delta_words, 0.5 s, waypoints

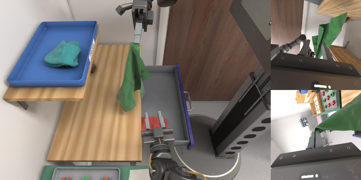R -4 374 497, -14 40 -90, 6 91 40, 2. L 53 607 345, -11 6 99, -99 0 -11, 40. Base. Camera 1557, -2 79 61, 100 2 0

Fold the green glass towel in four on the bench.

R right 0 tipaway 0 close 1 L left 28 down 22 away 31 tipaway 1 cw 6 B500500500
